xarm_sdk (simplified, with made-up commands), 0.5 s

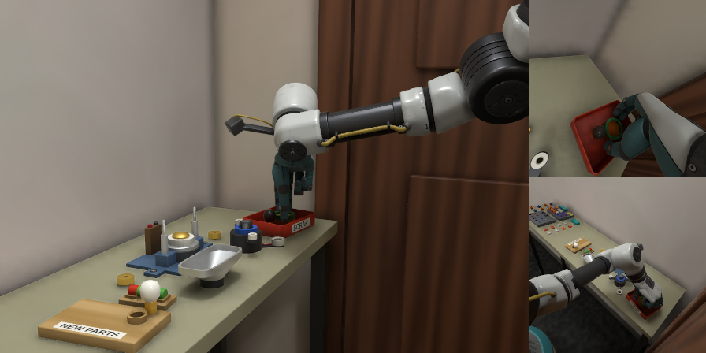R 365 -631 36, 0 0 -100, -3 -100 0, 49, tips 15 15 124, 24 79 126, 6 79 125, -10 40 66, -22 39 59. Base. Camera 412 359 284, -1 -98 -18, -100 1 0
arm.set_servo_cartesian([365.1, -631.1, 36.0, 180.0, 0.0, -1.6])
arm.set_gripper_position(436)
arm.move_thumb(15.1, 14.5, 124.5)
arm.move_index(23.7, 78.7, 125.5)
arm.move_middle(6.2, 78.8, 125.1)
arm.move_ring(-9.8, 40.0, 66.1)
arm.move_little(-21.6, 39.0, 59.3)
base.move(0.0, 0.0, 0.0)

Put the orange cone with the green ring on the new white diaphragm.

arm.set_servo_cartesian([365.5, -629.9, 24.0, 180.0, 0.0, -1.6])
arm.set_gripper_position(434)
arm.move_thumb(15.2, 14.1, 124.5)
arm.move_index(23.7, 78.6, 125.6)
arm.move_middle(6.3, 78.6, 125.0)
arm.move_ring(-9.8, 40.2, 65.5)
arm.move_little(-21.4, 38.9, 59.3)
base.move(-0.1, 0.1, 0.0)
